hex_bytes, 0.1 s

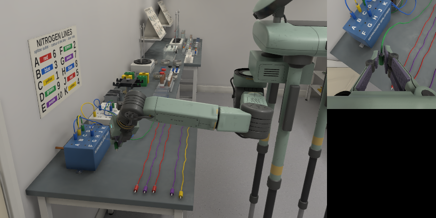R -166 521 955, -34 76 55, 91 11 40, 12. Base. Camera 1443, 0 38 92, 100 -1 0

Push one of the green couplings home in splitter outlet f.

89C7E480887390677AFFF800800800
